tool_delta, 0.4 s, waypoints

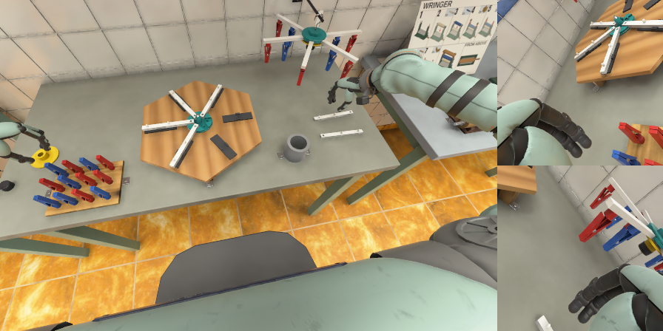R 286 456 471, 0 100 0, -45 0 89, 25, tips 12 21 104, 18 59 106, 3 59 105. L -492 404 249, 0 100 -1, -41 -1 -91, 26, tips 13 -20 105, 18 -58 106, 3 -59 106. Base. Camera 586, 2 88 48, 100 -2 0

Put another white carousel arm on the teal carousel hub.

R453453589500500536499t500500500i500500500m500500500 L500500500t500500500i500500500m500500500 B500500500
